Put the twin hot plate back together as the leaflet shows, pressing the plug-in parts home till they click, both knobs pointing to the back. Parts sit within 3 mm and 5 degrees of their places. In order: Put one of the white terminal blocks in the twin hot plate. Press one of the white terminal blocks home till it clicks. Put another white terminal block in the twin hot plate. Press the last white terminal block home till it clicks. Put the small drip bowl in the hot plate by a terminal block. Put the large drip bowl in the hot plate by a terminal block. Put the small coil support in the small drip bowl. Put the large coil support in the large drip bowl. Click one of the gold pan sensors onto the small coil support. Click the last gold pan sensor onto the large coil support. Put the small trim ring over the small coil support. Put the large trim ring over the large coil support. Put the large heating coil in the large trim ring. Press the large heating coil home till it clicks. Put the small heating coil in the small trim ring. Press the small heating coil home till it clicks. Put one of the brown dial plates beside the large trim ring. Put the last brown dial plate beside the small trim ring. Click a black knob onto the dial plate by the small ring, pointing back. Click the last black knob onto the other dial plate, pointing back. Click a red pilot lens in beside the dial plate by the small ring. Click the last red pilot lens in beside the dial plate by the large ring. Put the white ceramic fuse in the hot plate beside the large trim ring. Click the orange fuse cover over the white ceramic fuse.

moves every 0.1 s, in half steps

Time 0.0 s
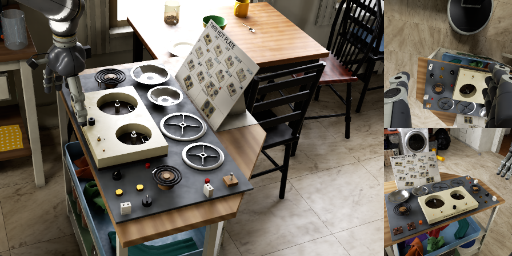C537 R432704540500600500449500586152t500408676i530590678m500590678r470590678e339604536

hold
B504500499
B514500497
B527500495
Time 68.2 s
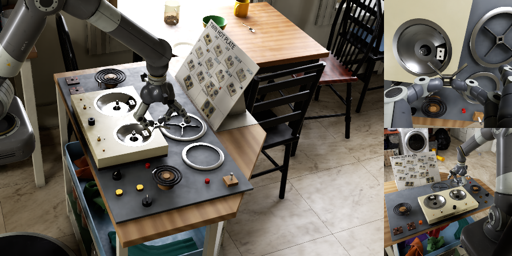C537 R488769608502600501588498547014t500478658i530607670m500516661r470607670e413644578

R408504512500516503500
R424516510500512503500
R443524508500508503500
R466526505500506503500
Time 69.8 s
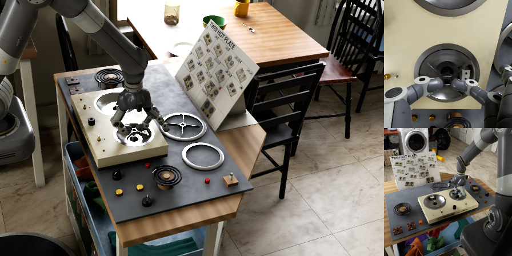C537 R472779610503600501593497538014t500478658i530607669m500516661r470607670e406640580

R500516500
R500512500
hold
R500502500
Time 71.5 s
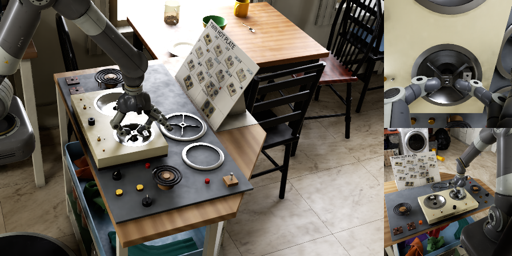C537 R472781610503600501593497538026t500474658i530623658m500524661r470623659e407641581

R501478502500496500500
R506458505500490500500
R521448517500474500500r500501499
R535450529500456500500
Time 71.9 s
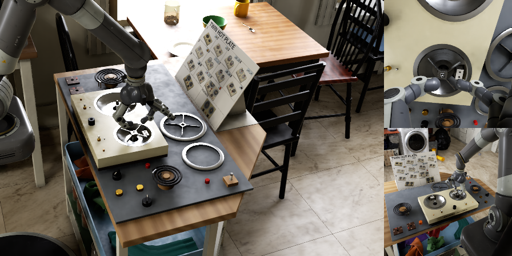C537 R475772613503600501586497551029t500473658i530624657m500525661r470624657e404640580

R548470537500442500500
R550490540498436501500
R553502543498434501500
R553506543500434500500
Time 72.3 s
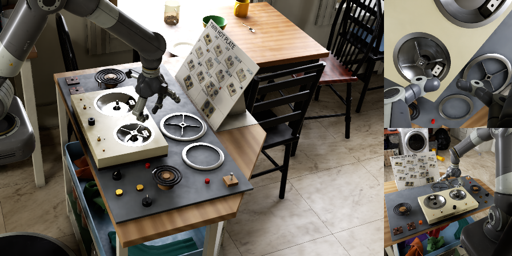C537 R486770622501600502551498586029t500473658i530624657m500525661r470625657e413644580

R550510542502436499500
R550512542502436499500e558540496
R551520541502434499500
R551528541502434499500
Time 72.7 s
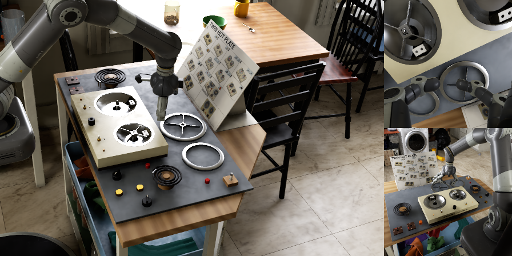C537 R497774631500600503503497600029t500473658i530624657m500525661r470625657e426653580

R553534543500436500500
R550540542500436500500
R549542541502438499500
R545540536502442499500
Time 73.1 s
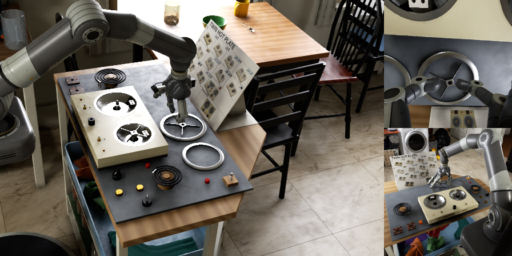C537 R508782640498600503456497590029t500473658i530624657m500525661r470625657e439666583

R539536531500450497500
R531532527500460497500
R522526519502474499500
R513520510502484499500
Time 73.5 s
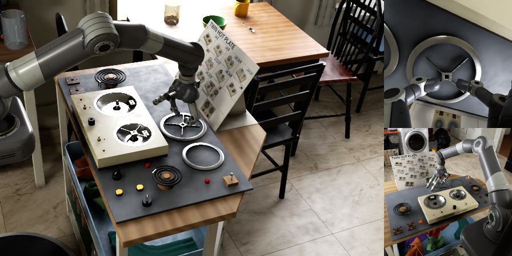C537 R514789645497600502433496575029t500473658i530624657m500525661r470625657e446677587

R506512505
hold
hold
R499498498500500500500
hold
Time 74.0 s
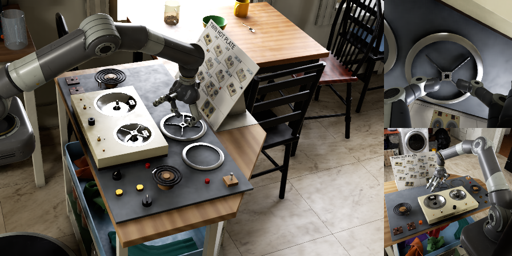C537 R514790646498600502432497573029t500473658i530624657m500525661r470625657e447678588

R500502500
R500510500
R500518500
R500522500
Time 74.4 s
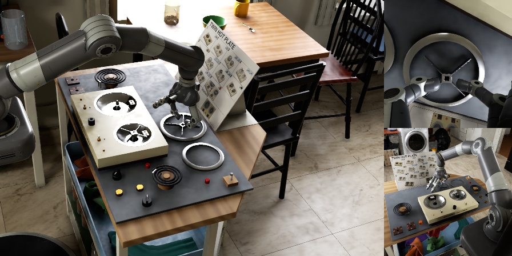C537 R514793646498600502432497573029t500473658i530624657m500525661r470625657e448679588

R501522502
R500518500
R500512500
hold
